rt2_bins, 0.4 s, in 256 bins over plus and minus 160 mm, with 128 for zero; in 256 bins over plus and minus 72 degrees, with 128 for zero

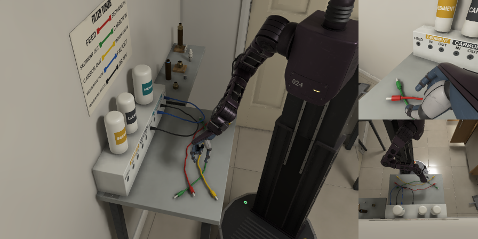R 327 -236 929, 44 41 -80, 59 -80 -8, 17, tips 13 19 104, 12 60 105, 5 36 62, -8 33 56, -18 33 50. Base. Camera 984 239 1851, -56 -49 -67, -66 75 0

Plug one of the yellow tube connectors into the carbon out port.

0 138 164 106 120 128 168 202 128 128 128 128 128 128 128 128 128 128 128 128 128 128 128 128 128 128
